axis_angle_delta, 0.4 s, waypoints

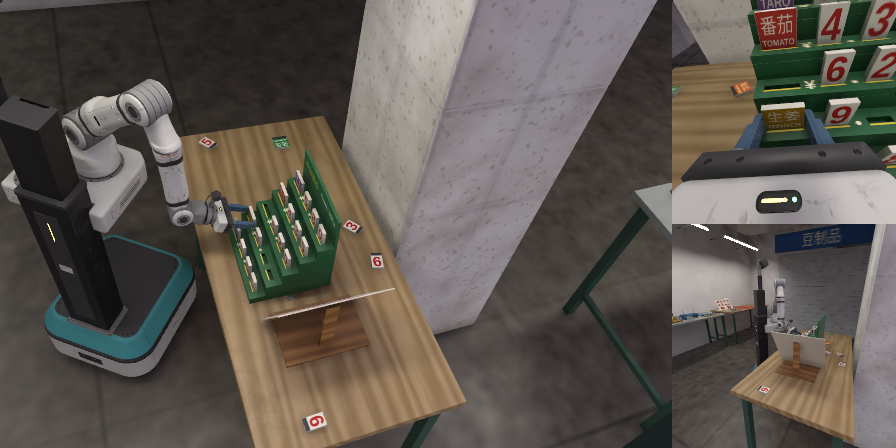R 66 -521 97, 56 -73 -39, -79 -61 0, 57. Base. Camera -1071 -1005 1572, 63 11 -77, 30 -95 11

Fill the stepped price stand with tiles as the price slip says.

position: 0.1 0.0 -0.1; rotation: 0.99 -0.10 -0.03 0.3; gripper: 7.2
base: 0.0 0.0 0.0
